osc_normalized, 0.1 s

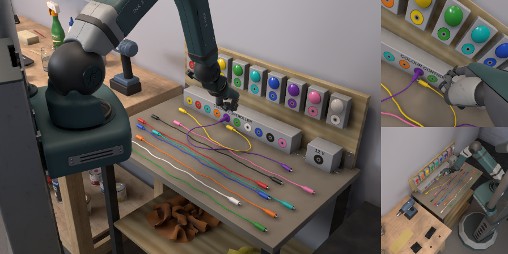R 539 241 968, -6 16 -98, 98 18 -3, 0, tips 33 78 94, 29 110 121, 5 40 64. Base. Camera -62 -852 1656, 35 79 -51, 91 -41 -1

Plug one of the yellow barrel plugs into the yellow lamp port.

[0.028, 0.007, -0.052, -0.050, -0.032, 0.077, 1.00, 0.000, 0.000, 0.000, 0.000, 0.000, 0.000, 0.000, 0.000, 0.000, 0.000, 0.000, 0.000]
